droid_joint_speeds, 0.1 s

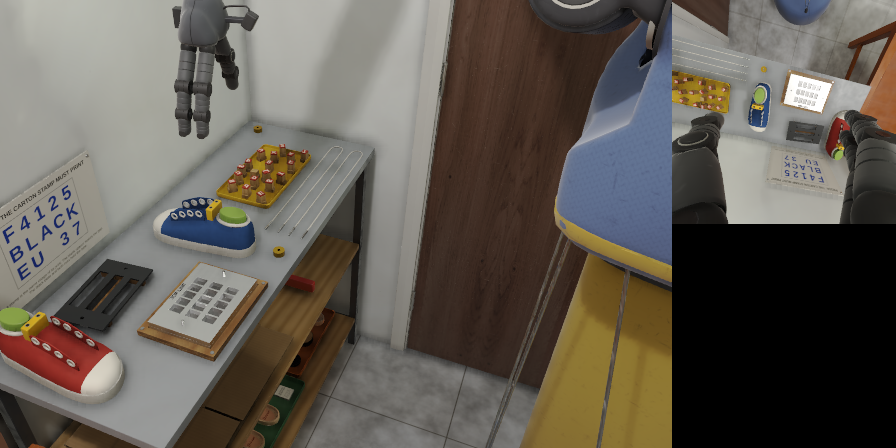R joints 16 142 -63 127 -33 20 76, 236 -761 1226, 0 0 -100, 90 43 0, 152, tips 0 -92 177, 15 90 178, -15 90 178. Torso joints 884. Base. Camera 856 -39 1670, -64 -47 -60, -61 80 2

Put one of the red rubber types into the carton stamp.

[0.00, 0.01, -0.01, -0.01, 0.01, 0.01, -0.01, 0.00, 0.000, 0.000, 0.000, 0.000, 0.000, 0.000, 0.000, 0.000, 0.000, -0.058, 0.000, 0.000, 0.00]
